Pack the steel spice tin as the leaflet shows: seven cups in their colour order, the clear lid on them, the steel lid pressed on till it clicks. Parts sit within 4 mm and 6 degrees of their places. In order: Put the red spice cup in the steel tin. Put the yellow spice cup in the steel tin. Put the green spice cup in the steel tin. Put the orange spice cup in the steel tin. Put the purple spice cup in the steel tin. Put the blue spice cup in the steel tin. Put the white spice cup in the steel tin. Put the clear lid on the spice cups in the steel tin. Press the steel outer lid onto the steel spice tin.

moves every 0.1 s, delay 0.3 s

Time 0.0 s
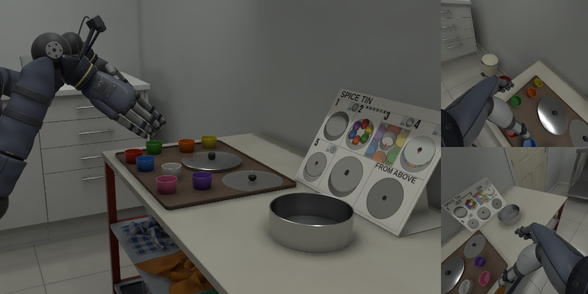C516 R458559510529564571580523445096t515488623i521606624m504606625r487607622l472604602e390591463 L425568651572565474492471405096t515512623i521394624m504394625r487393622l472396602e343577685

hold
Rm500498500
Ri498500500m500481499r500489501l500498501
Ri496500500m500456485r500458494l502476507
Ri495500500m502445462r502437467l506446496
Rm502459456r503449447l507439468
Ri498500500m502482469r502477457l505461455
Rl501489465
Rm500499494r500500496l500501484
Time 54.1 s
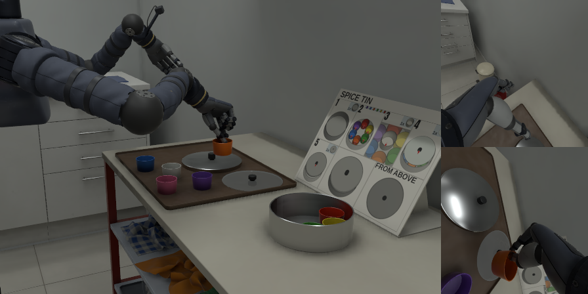C516 R508596589540587471558500581000t515538624i517552626m506544567r490541559l479541554e458557504 L467555685574565483503471405096t515512623i521394624m504394625r487393622l472396602e381563709

R520500454500509500500
R521499453499509500500
R521499454499509500500
R521500454500510500500
R520500453500510500500
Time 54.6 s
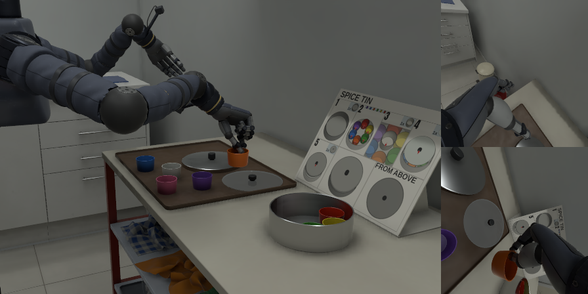C516 R519596563534587464572501570000t515538624i517552626m506544567r490541559l479541554e452553490 L467555685574565483503471404096t515512623i521394624m504394625r487393622l472396602e381563709

R520500453500509500500
R521499454500509500500
R521499453500509500500
R521499453500509499500e494492491
R521501453499509499500
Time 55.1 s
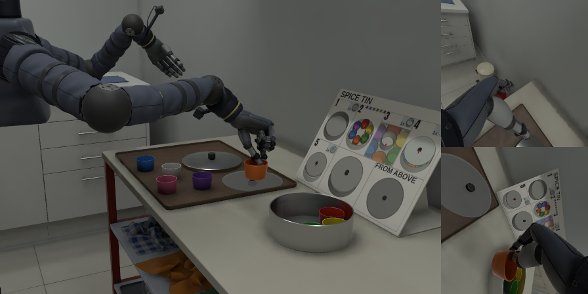C516 R529596539528587459582501557000t515538624i517552626m506544567r490541559l479541554e447550483 L467555685574565483503471405096t515512623i521394624m504394625r487393622l472396602e381563709

R520502454500508500500
R518506458500508500500
R516509463500508500500
R512510473499507500500
R508509483499505499500
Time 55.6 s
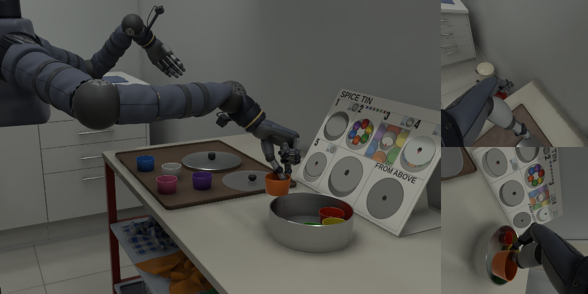C516 R541597511520587455591501541000t515538624i517552626m506544567r490541559l479541554e444548478 L467555685574565483504471404096t515512623i521394624m504394625r487393622l472396602e381563709

R504505492500503499500
R501501498
hold
hold
hold
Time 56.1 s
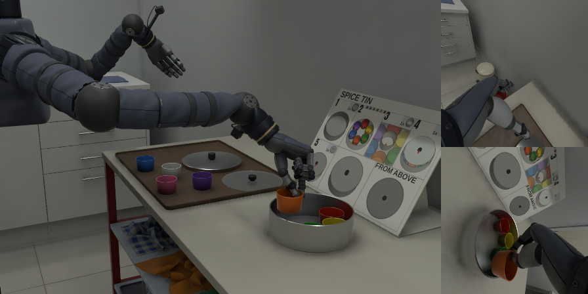C516 R545601502516587453594501534000t515538624i517552626m506544567r490541559l479541554e444549479 L467555685574565483504471404096t515512623i521394624m504394625r487393622l472396602e381563709

R500511500500500499500
R500522500501500499500
R500529500501500499500
R500531500
R500527501
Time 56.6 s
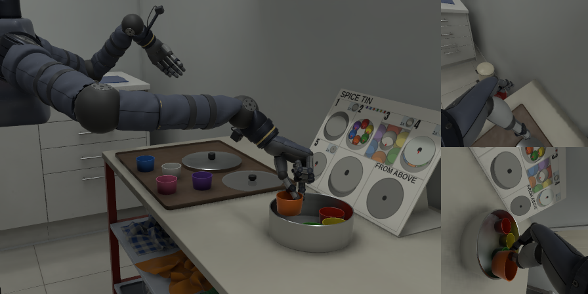C516 R545604503517587454594500534000t515538624i517552626m506544567r490541559l479541554e444550480 L467555685574565483504471405096t515512623i521394624m504394625r487393622l472396602e381563709

R500519501
R499510500
hold
hold
hold
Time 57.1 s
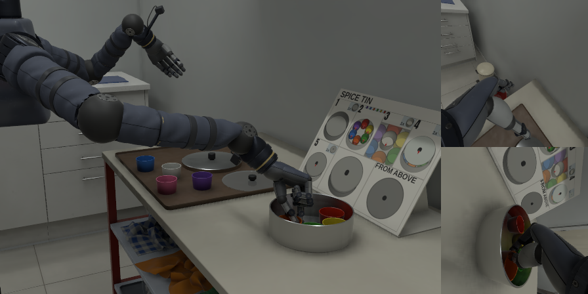C516 R545618503517587454594499534000t515538624i517552626m506544567r490541559l479541554e445555482 L467555685574565483504471405096t515512623i521394624m504394625r487393622l472396602e381563709

R500500500t501505499i501495499
R500501500t500502500i500498500
Rt500499500i500501500
Rt500498499i499503500
Rt500497499i499503500
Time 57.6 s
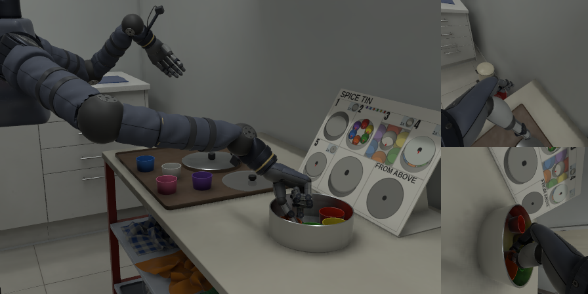C516 R545618503518587454594499534000t515537625i517551626m506544567r490541559l479541554e445555482 L467555685574565483504471405096t515512623i521394624m504394625r487393622l472396602e381563709

R500499500t500496500i499504500
R500490500t501490500i499512500m500499503r500500502l500499502e501493498
R500479500t501494501m500499505r500499504l500498503
R498468503t500496500i499508500m500499505r500499504
R493463507500499500500r500500504l501499503
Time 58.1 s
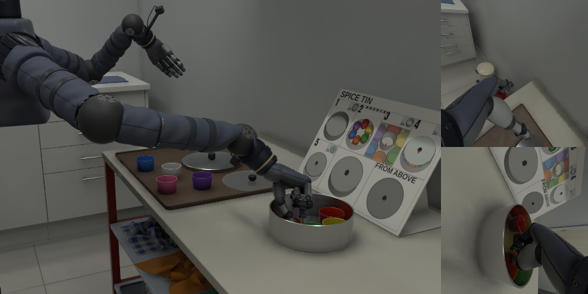C516 R545618503517587454594499534001t515534624i516556626m506545567r490541559l479541554e445556482 L467555685574565483504471404096t515512623i521394624m504394625r487393622l472396602e381563709

R484471517502494500500m500500502r500500502
R475483526503488499500m500500502r500500502
R469494533503486498500l500500501
R467499536504486498500r500500501l500500501
R466502537504486499500
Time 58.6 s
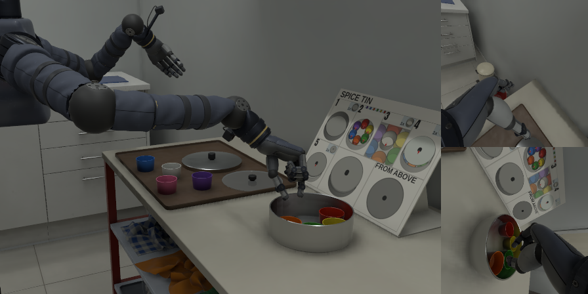C516 R540603508521588457592498540011t515528624i515565626m506543573r490540565l479539558e442549477 L467555685574565483504471405096t515512623i521394624m504394625r487393622l472396602e381563709

R466503537504486499500
R466503537504486499500
R466502537504486499500
R467502537504486499500
R467502536504486499500
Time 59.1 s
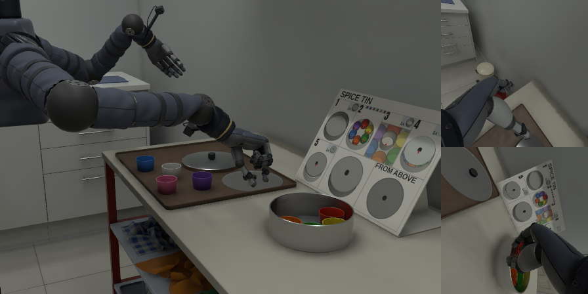C516 R521602531535589472576490564011t515528624i515566626m506543574r490540566l479539559e433546469 L467555685574565483504471405096t515512623i521394624m504394625r487393622l472396602e381563709

R467502536504486499500e499497499
R466503537503486499500
R467504537503487499500
R467507536504488499500
R470509532504488499500
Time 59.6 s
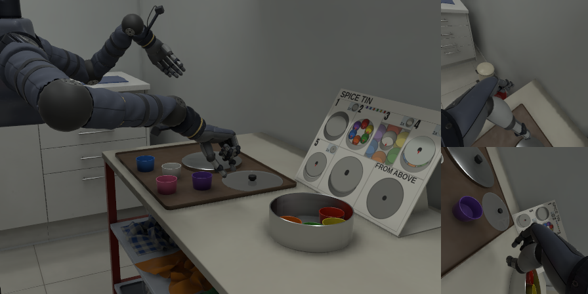C516 R503603551543589488556484581011t515528624i515566626m506543574r490540566l479539559e432546468 L467555685574565483504471404096t515512623i521394624m504394625r487393622l472396602e381563709

R474512528503488499500
R481513520503489499500
R489512512502492499500
R495507506501495500500
hold
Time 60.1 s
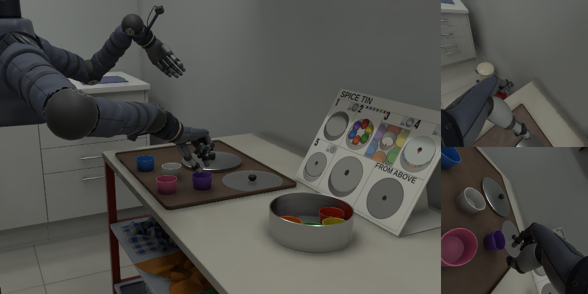C516 R488609568546589504536477590011t515528624i515566626m506543574r490540566l479539559e433551470 L467555685574565483504471405096t515512623i521394624m504394625r487393622l472396602e381563709

hold
hold
hold
R500508500t500505500i500494500
R500515500
R499517500500501499500t500505500i501493500
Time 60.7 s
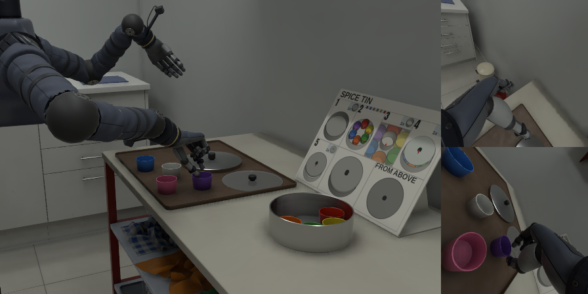C516 R487611570546589506532477592011t515528624i515566626m506543574r490540566l479539559e434552471 L467555685574565483504471405096t515512623i521394624m504394625r487393622l472396602e381563709

R500515500t500504500i501493500
R500509500t500504500i501493500
Rt500504500i501493499
Rt500504500
Rt500505500
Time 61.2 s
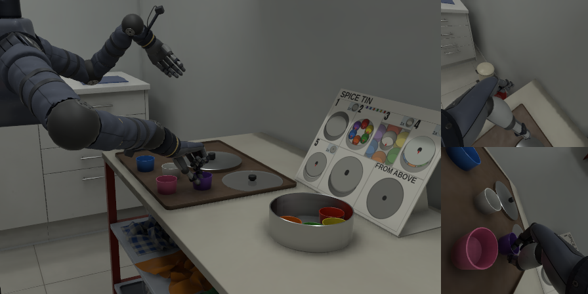C516 R487618570547588506533476591000t515535624i516556626m506543574r490540566l479539559e433556472 L467555685574565483504471405096t515512623i521394624m504394625r487393622l472396602e381563709

Rt500503499i500497499
Rt501505498i501493498m500500497r500501498l500501498
Rr500500497l501500497
Rt500506498i501493498m500500497r500500497l501500497
Rm500500497r500500497l501501498
R500498500m500500497r500500497l500501498
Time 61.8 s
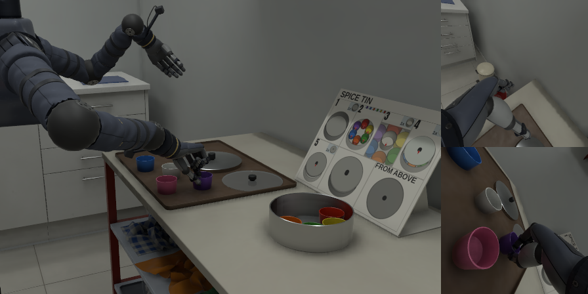C516 R487618570547588506533476591000t515538624i516552626m506543573r490540565l478539559e433556472 L467555685574565483504471405096t515512623i521394624m504394625r487393622l472396602e381563709

R500489500t501506498m500500497
R499479500r500501498l500501498
R499472500
R500472500
R500482500
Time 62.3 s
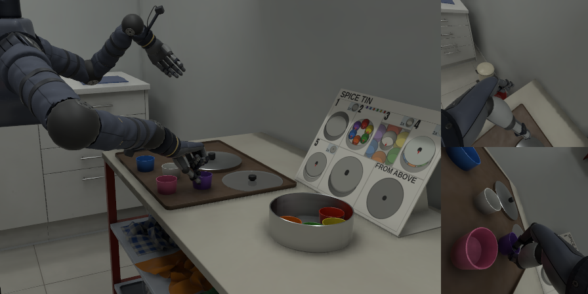C516 R487615570547588506533476591000t515538624i517551626m506543568r490540560l479540555e433554471 L467555685574565483504471404096t515512623i521394624m504394625r487393622l472396602e381563709

hold
R500499500
Rm500501499
hold
hold
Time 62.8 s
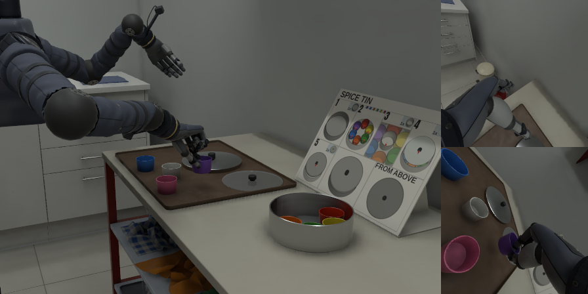C516 R487605570547588506533476591000t515538624i517551626m506543567r490541559l479541554e433550470 L467555685574565483504471405096t515512623i521394624m504394625r487393622l472396602e381563709

R507494495501501500500
R514488488501504500500
R522485481500506500500
R529484476500507500500
R534486471501508500500
R537489469501508500500
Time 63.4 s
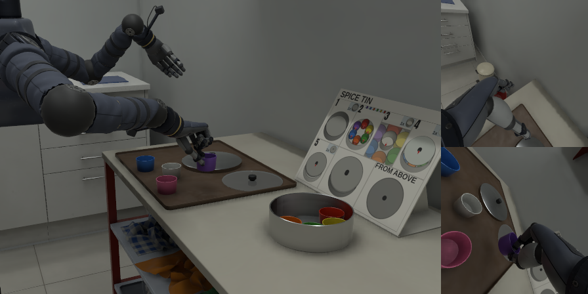C516 R492601565547588504538476589000t515538624i517551626m506544566r490541559l479541554e432547468 L467555685574565483504471405096t515512623i521394624m504394625r487393622l472396602e381563709

R539493467500508500500
R539497467500508500500
R538499467500509499500
R538499468501509499500
R539499468501508500500
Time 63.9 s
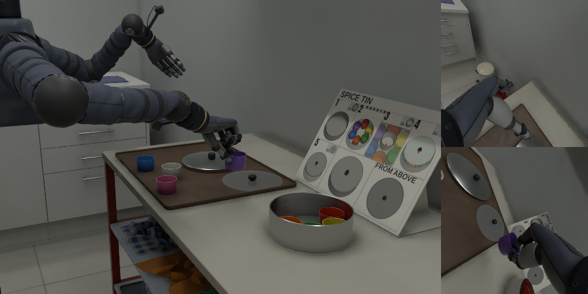C516 R510596549547588498549475583000t515538624i517551626m506544566r490541559l479541554e430544467 L467555685574565483504471405096t515512623i521394624m504394625r487393622l472396602e381563709

R539499467500508500500e509499506
R539500467500508499500
R538501468500507499500
R535505470500507500500
R531508473500508499500
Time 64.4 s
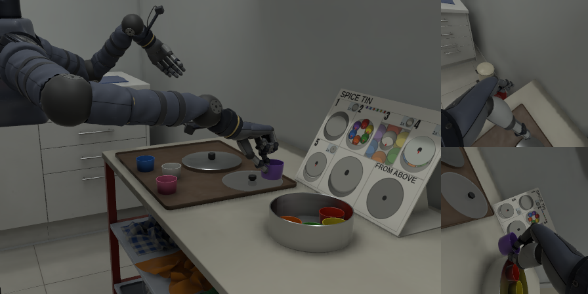C516 R534596529546588491563474573000t515538624i517551626m506544566r490541559l479541554e434544469 L467555685574565483504471404096t515512623i521394624m504394625r487393622l472396602e381563709

R522511480500507499500
R514510487500505500500
R507506494
R502501498500501499500
hold
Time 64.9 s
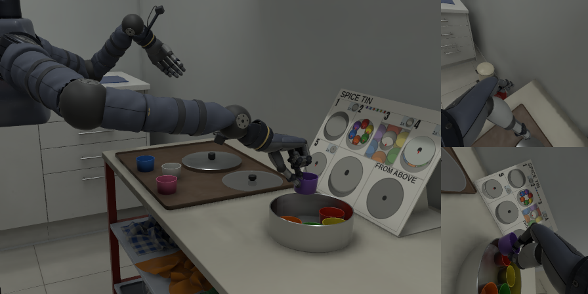C516 R548601517545588486571474565000t515538624i517551626m506544566r490541559l479541554e440547475 L467555685574565483504471404096t515512623i521394624m504394625r487393622l472396602e381563709

hold
hold
hold
R500511501501500500500
R500522501
R500530500
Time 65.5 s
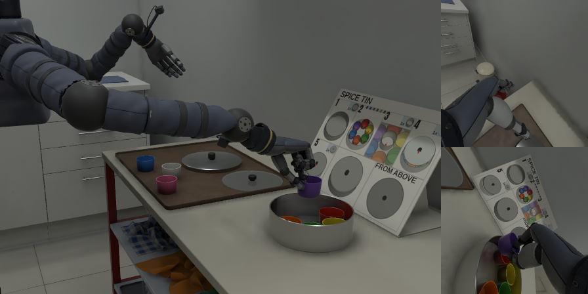C516 R549601516545588486572473564000t515538624i517551626m506544566r490541559l479541554e440547475 L467555685574565483504471404096t515512623i521394624m504394625r487393622l472396602e381563709

R500531499
R500527500
R500519501
R500510500
hold
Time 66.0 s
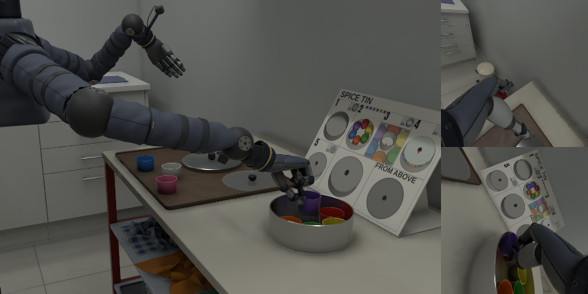C516 R549614516545588487572473564000t515538624i517551626m506544566r490541559l479541554e441553478 L467555685574565483504471404096t515512623i521394624m504394625r487393622l472396602e381563709

hold
hold
R499500500t501503499i501497499
R499501500t500501500i500499500
Rt500499500i500502500
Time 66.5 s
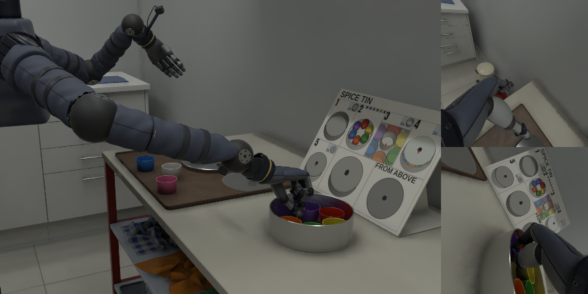C516 R549618516545588487572473564000t515538624i517551626m506544566r490541559l479541554e442554478 L467555685574565483504471404096t515512623i521394624m504394625r487393622l472396602e381563709

Rt500497500i499503500
Rt500496500i499504500
R501498500t500492500i498510500m500500502r500500502l500499501
R500488500t500493500i499511500r500500503l500498503
R499477501t500496500m500501503r500500503
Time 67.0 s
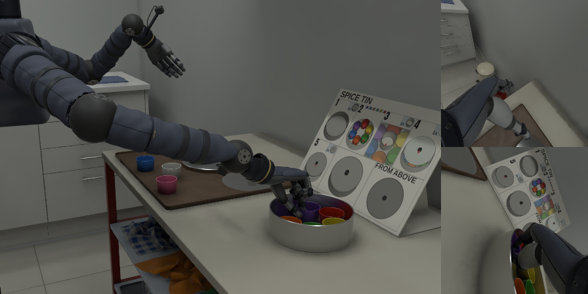C516 R549618516545588487572473564000t515535624i516554626m506544566r490541559l479541554e442554478 L467555685574565483504471405096t515512623i521394624m504394625r487393622l472396602e381563709

R495466504500499500500m500500502r500500503l501499503
R489461510500498500500m500500502
R478471522499496501500m500500502r500500502l500500502e490486488
R467486533498495501500m500500502r500500502l500500502e491490490
R462497538497494501500m500500502
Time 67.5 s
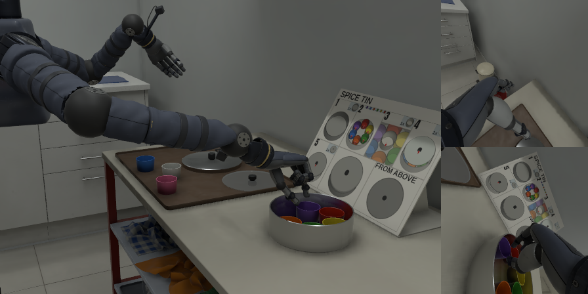C516 R547605518546588487571473565011t515529624i515565626m506545570r490541564l479539557e439549474 L467555685574565483504471404096t515512623i521394624m504394625r487393622l472396602e381563709

R462501539497494501500r500499501
R462502539497494502500m500500501
R461501538498494502500m500499501
R461501538498493502500
R462502539497493501500m500499501
